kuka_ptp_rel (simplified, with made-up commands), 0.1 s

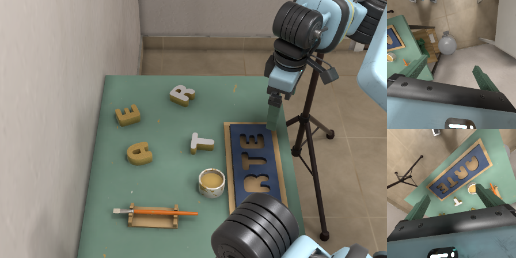R joints 134 13 -70 86 -81 113 -103, 497 -29 236, 0 0 -100, 0 100 0, 110. L joints 35 123 19 94 125 -105 14, 394 478 330, 0 0 -100, 0 100 0, 110. Torso joints 299. Base. Camera 333 771 1016, 28 -62 -73, -90 -43 2

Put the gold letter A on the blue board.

SET_base({forward 16.0, left -16.2, turn_left 2.46})
